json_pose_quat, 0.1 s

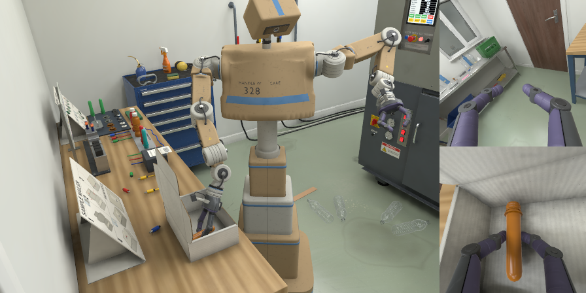R 604 -230 30, 53 -28 -80, -78 -52 -34, 16, tips 0 -15 146, 0 17 146. L 312 478 322, 96 -1 -29, -14 -89 -43, 32, tips 0 25 146, 0 -24 147. Base. Camera 1524 20 865, -88 -15 -45, -13 99 -7
{"right": {"position": [0.604, -0.230, 0.030], "rotation": [0.017, -0.812, 0.489, -0.317], "gripper": 0.016, "thumb": [0.000, -0.015, 0.146], "index": [0.000, 0.017, 0.146]}, "left": {"position": [0.312, 0.478, 0.322], "rotation": [0.136, -0.781, 0.189, -0.579], "gripper": 0.032, "thumb": [0.000, 0.025, 0.146], "index": [0.000, -0.024, 0.147]}, "base": [0.000, 0.000, 0.000]}

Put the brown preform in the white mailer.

{"right": {"position": [0.605, -0.230, 0.028], "rotation": [0.018, -0.812, 0.488, -0.318], "gripper": 0.015, "thumb": [0.000, -0.016, 0.146], "index": [0.000, 0.018, 0.146]}, "left": {"rotation": [0.136, -0.781, 0.190, -0.580]}}
